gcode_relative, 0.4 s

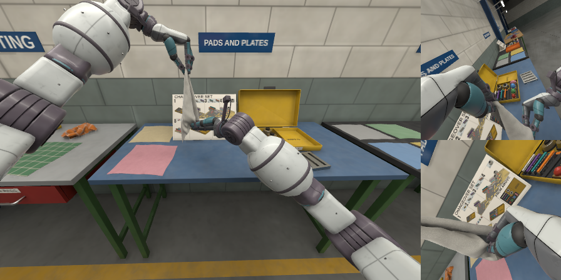R 861 72 1050, 35 92 -17, 84 -39 -38, 0, tips 18 51 153, 30 64 155, 6 60 153. L 906 101 1274, 4 -27 -96, -41 88 -26, 0, tips 20 -52 153, 34 -61 155, 7 -61 155. Base. Camera 258 0 1301, 88 0 -48, 0 -100 0

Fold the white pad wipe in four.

T1 G91 G1 X-8.4 Y-32.0 Z18.2 A-7.3 B0.5 C2.5 S0.3
T2 G91 G1 X2.3 Y10.2 Z-12.6 A1.2 B0.7 C3.5 S0.0
